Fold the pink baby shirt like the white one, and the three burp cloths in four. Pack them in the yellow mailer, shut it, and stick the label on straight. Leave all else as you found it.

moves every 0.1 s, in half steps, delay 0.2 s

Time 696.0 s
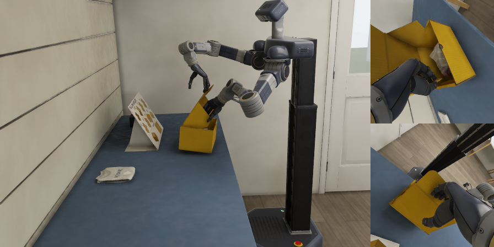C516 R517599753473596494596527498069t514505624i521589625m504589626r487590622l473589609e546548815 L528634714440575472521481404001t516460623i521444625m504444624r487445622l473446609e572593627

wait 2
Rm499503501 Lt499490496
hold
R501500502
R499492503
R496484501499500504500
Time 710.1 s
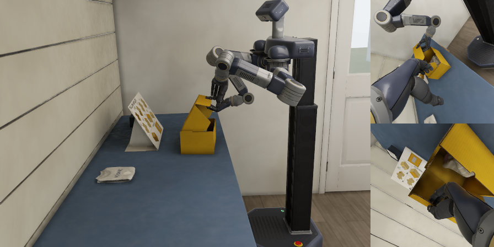C516 R530614753413453515454588506000t515541623i522553624m504554624r487554621l473553608e546555761 L538596654474597505480500402084t515503624i521404625m503404625r487403622l472403606e609578610

L500494519507504502500e500500500
L500492525511504502500e502498499
L498490530514506504500e496494499
L498486537518508504500e496494499
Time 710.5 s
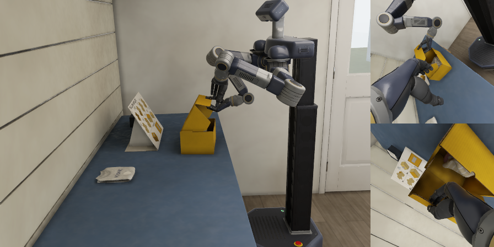C516 R530614753413454515454589506000t515541623i522553624m504554624r487554621l473553608e546555761 L538595657474596510478504402084t515503624i521404625m503404625r487403622l472403606e609578610

L497482541522508503500e496494499
L497478546525508504500e496494499
Rt504530484 L495474548527508505500e496494499
L497470552531506504500e494494500
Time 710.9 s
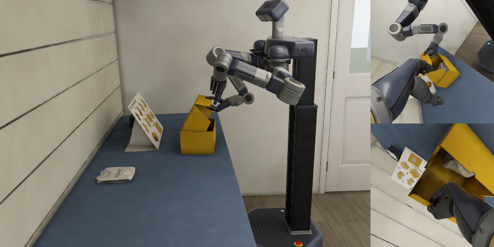C516 R530614753413453515454588506000t515541623i522553624m504554624r487554621l473553608e546555761 L537592665473593525473518405084t515503624i521404625m503404625r487403622l472403606e608577610

L495464553535506503500e497496499
L493458553537504504500e496494499
L488454551539500503500e496492499
L485450548542498500500e496492499
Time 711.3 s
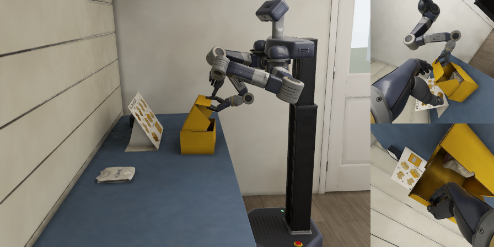C516 R530614753413453515454588506000t515541623i522553624m504554624r487554621l473553608e546555761 L535585677472583548468539414084t515503624i521404625m503404625r487403622l472403606e607575610

L481446543544494500500e494492500
R501500502499500503500 L473442537546490497500e496490499
L464442531546486497500e489490499
L447444525544476498500e490486501
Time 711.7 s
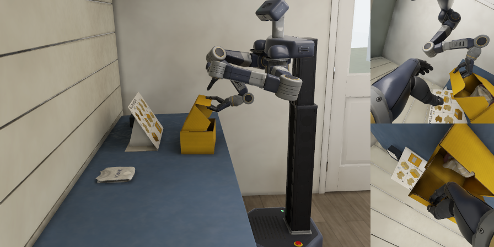C516 R530614753413453515454588506000t515541623i522553624m504554624r487554621l473553608e546555761 L531573688470563571470565430084t515503624i521404625m503404625r487403622l472403606e605572610

L429454520538466500500e489482499
L419472515527458504500e487478500
L417494512510452505500e489490499
L422508508494450508500e492488501
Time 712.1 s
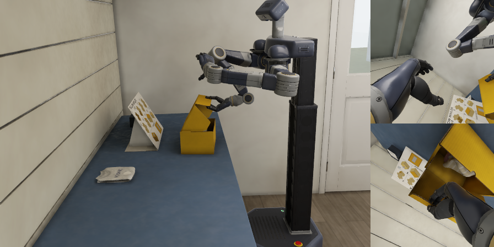C516 R530615753413453515453588506000t516541623i522553624m504554624r487554621l473553608e546555761 L517561693455541579483584448084t515503624i521404625m504404625r487403622l472403606e603568610

Re501502497 L428524499484450508500e490484501
L434534493479450507500e492484501
L440542487472452503500e490486501
L449550480466452499500e490484501
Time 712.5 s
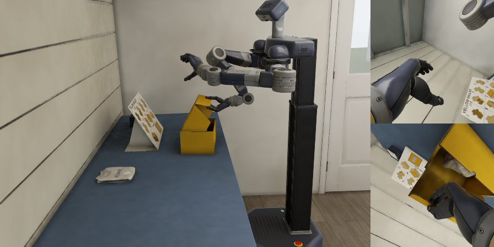C516 R530614753413453515453588506000t516541623i522553624m504554624r487554621l473553608e546555761 L498564692428541556500580441084t515503624i521404625m503404625r487403622l472403606e600564610

L461558471461454497500e489482504
L473566465456458494500e489482506
L484570459452460491500e487480505
L497570454449464486500e487480505
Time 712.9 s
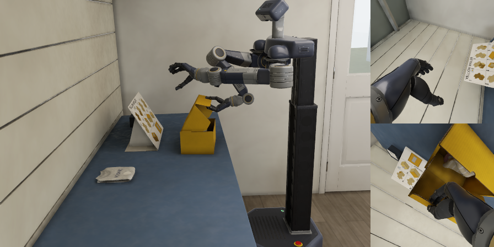C516 R530614753413453515453588506000t516541623i522553624m504554624r487554621l473553608e546555761 L487577685416551516524563426084t515503624i521404625m503404625r487403622l472403606e598560611

L510564450444468483500e489480504
L522552448438472485500e486482507
L529532448433476489500e484486508
L531510449430480494500e484488508
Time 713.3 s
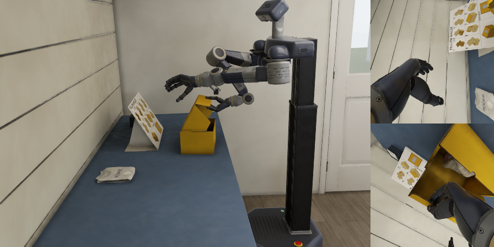C516 R530614753413453515453588506000t516541623i522553624m504554624r487554621l473553608e546555761 L487592672423557472550527417084t515503624i521404625m503404625r487403622l472403606e595557612

L532488451432482498500e486486507
L531472454440480497500e485490505
L532464453456474496500e483500506
L534470450486464490500e486510503
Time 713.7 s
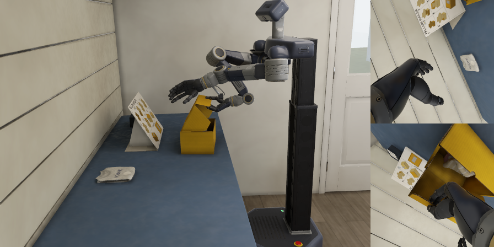C516 R530614753413453515453588506000t516541623i522553624m504554624r487554621l473553608e546555761 L493592659432536436562483424084t515503624i521404625m503404625r487403622l472403606e593554613

L534486459519456483500e485522501
L533500474544454481500e484530501
L532508493555458481500e485530501
L532510508557466480500e490528501
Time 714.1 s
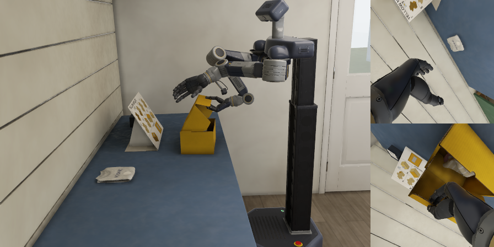C516 R530614753413453515453588506000t516541623i522553624m504554624r487554621l473553608e546555761 L501588649455541420578474443084t515503624i521404625m503404625r487403622l472403606e591558613

L536506517554472479500e494530500
L537500521550474479500
L536496526545478478500
L536494530543484479500
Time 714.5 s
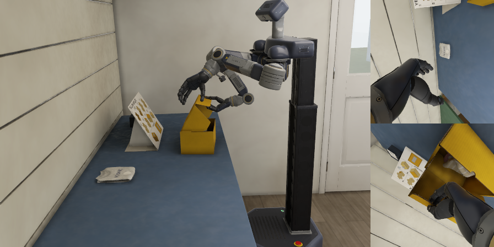C516 R530614753413453515453588506000t516541623i522553624m504554624r487554621l473553608e546555761 L510592651483576437587482455084t515503624i521404625m503404625r487403622l472403606e589564613

L534490531540488480500e491522503
L533486527534490482500e491524503
Rm500493496 L533486527530494483500
L529484524526496485500
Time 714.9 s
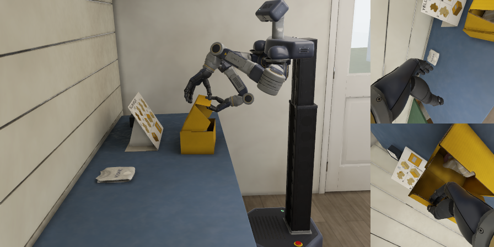C516 R530614753413453515453588506000t516541623i522553624m504554624r487554621l473553608e546555761 L518591657502593463589482459084t515503624i521404625m503404625r487403622l472403606e588569613

L526484521523496486500
L523484517519498489500
L520486514516498490500
L517488511513498494500
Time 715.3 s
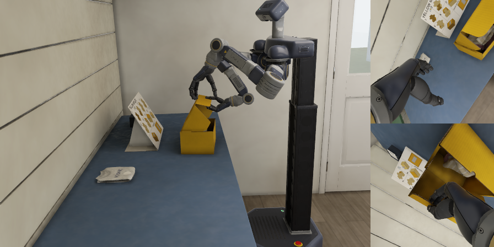C516 R530614753413453515453588506000t515541623i522553624m503554624r487554621l473553608e546555761 L523588662513597480589480458084t515503624i521404625m503404625r487403622l472403606e588571614

L511492509509500495500e496512501
L508496506
L504498505
L503498503500500500500
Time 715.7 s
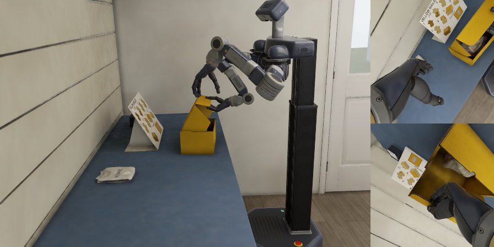C516 R530614753413453515453588506000t516541623i522553624m503554624r487554621l473553608e546555761 L527586665518598491588479457084t515503624i521404625m503404625r487403622l472403606e587573614

hold
hold
L495500534499496498500e488474502
L487504566499492496500i500499500m501499500e467456509
L485508579499490496500e450462521
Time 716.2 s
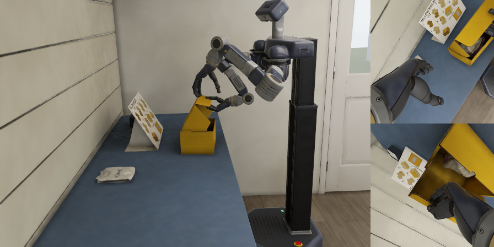C516 R530614753413453515453588506000t516541623i522553624m503554624r487554621l473553608e546555761 L527586666519598491588479457084t515503624i521404625m503404625r487403622l472403606e586571614

L487508579499490496500m500499500e444472528
L486508577499490496500e443478530
L486510575499490496500r500499500l500499500e442480535
L487512574499490496500e443482539
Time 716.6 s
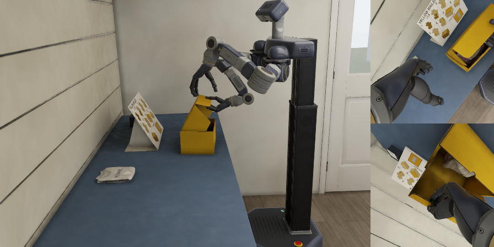C516 R530614753413453515453588506000t515541623i522553624m503554624r487554621l473553608e546555761 L524588682523597491590475464085t515503624i521403625m504403625r487403622l472403606e575563620

L487514574499490496500e445484542
L488516576499492496500e443488549
L488516576499492496500t500501500i500499500m500499500e447486550
L487518574499490496500
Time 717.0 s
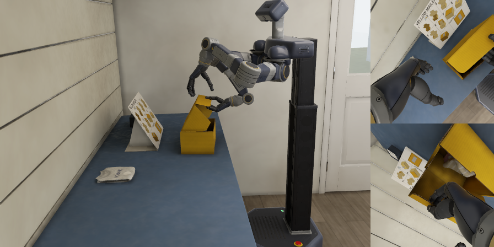C516 R530614753413453515453588506000t515541623i522553624m503554624r487554621l473553608e546555761 L520591698527596492591472471085t515503624i521403625m504403625r487402622l472402606e562559629

L487520572499490496500
L487524572499490496500
L489526572499490498500r500499500
L489528572499490498500
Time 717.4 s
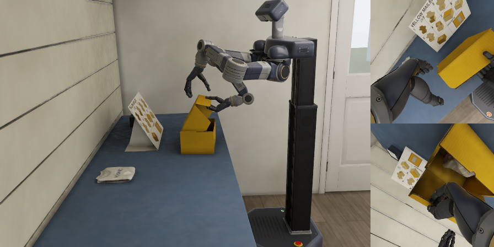C516 R530614753413453515453588506000t515541623i522553624m503554624r487554621l473553608e546555761 L517596714531595493592468478087t515504624i521402625m504403625r487402622l472402606e551558642

L491528571499490496500e466500562
L490532569499490496500
L491534565499492496500
L501534540
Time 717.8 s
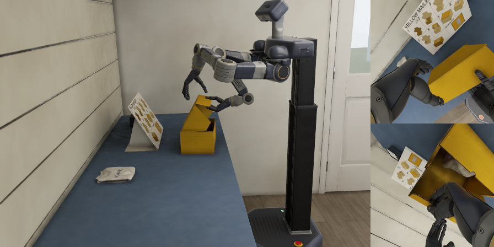C516 R530614753413453515453588506000t515541623i522553624m503554624r487554621l473553608e546555761 L514602729535594495593465485087t515504624i521402625m504402625r487402622l472402606e544559656

L510532511500498500500
L516532497
L516530497t500499500r500502500l500501500
L511520501501500502500t500494501i499503501m500501500
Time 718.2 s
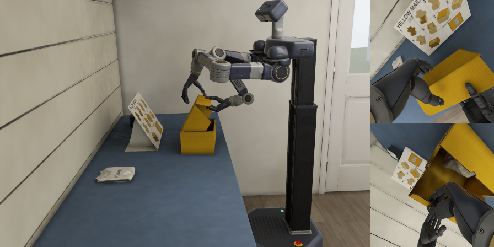C516 R530614753413453515453588506000t515541623i522553624m503554624r487554621l473553608e546555761 L515610736536593495592463488087t515504624i521402625m504402625r487402622l472402606e542563660

L507510502t500497500i500503500m500503500r500503500l500501500e501498497
L504504501t500492501i500504501m500502500
L504502501t500499500i500500499m500503500r500503500l499499500
L504504501t500497500i500501500m500501500
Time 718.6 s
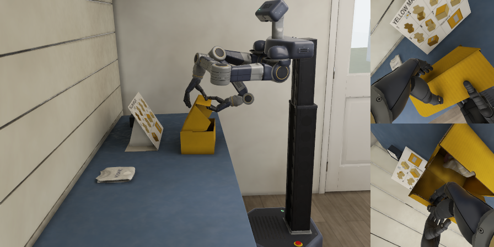C516 R530614753413453515453588506000t516541623i522553624m503554624r487554621l473553608e546555761 L516614736536593495593464488080t515500625i521405626m504404625r487404622l473407608e542563659

L504504501501500502500t501490500i500505500m500503500r500502500
L504502501501500504500t500502500i499500500m500501500r500503500l500501500
L503502501501500504500t500496500i500502500m500502500r500504500l500503501
Rr501495498 L503504501499500504500
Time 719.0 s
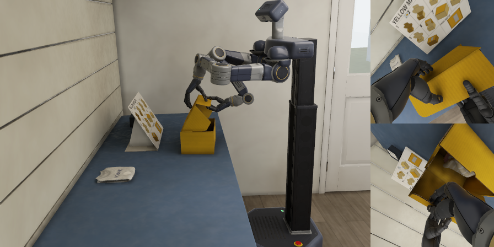C516 R530614753413453515453588506000t516541623i522554624m503554624r487554621l473553608e546555761 L517615736535594496593465488073t515496625i521408626m504407625r487407622l472406607e542564658

R503498501 L504504501500500506500t501494500i500503500m500502500r500503500l500502501
hold
hold
Lt500501500i500499500r500497500l500498499
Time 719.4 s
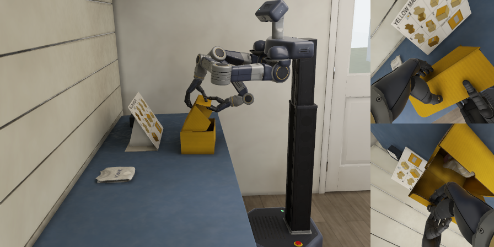C516 R530615753413453515453588506000t516541623i522554624m503555624r487554621l473553608e546555761 L517615736532595496594468488073t515497625i521409626m504408625r487411622l472409609e543564657

Ll500497499
Rt502523489i499492497m501495498r501496498
Rt500508497i499497499m500498499r500499499
Rt500499500i500501500m500501500r500501500l500501500
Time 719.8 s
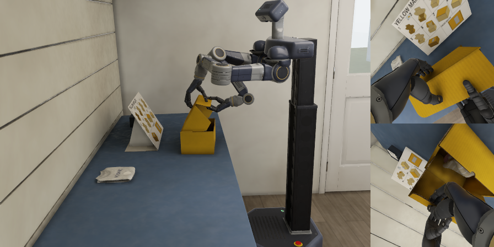C516 R530615753413453515453588506000t516541623i522554624m503555624r487554621l473553608e546555761 L517615736532595496594468488074t515498624i521409626m504409625r487409622l472408608e543564657

R501500502t500498500i500502500m500502500r500502500l500502500 Lt501499500
Rt500498500i501503500m500503500r500503500l500504500
Rl500503500
Rt500495500i500504500m500504500r500505500l500505500
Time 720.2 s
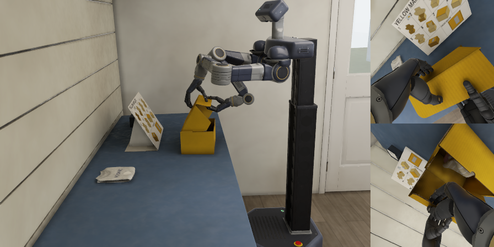C516 R530615753413453515453588506002t515539623i521556624m503556624r487556621l473554608e546555761 L517615736532595496594468488075t515499624i521409626m504409625r487408622l472407608e543564657

R503500501t500494501m500504501r500506500l500508501 Lt501497500
Ri499504501l500508501
Rt500497501m500502501 Lt500496501
Rt500495501i500505501m501504501r500504500l500505500 Lt500495501
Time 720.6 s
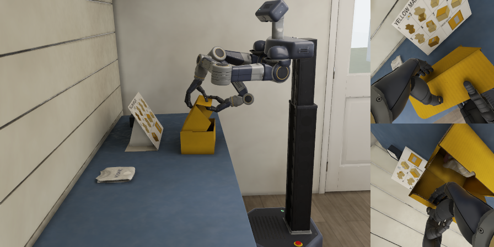C516 R530615753413453516453588505011t515534624i522560624m503561625r487562621l473561609e546555761 L517615736532595496594468488076t515500624i521409626m504409625r487408622l472407608e543564657

R503502501t500496500m501504500
Ri500503500
Lt501494500
Rt500496500i500503500m500503500r500503500l500503500
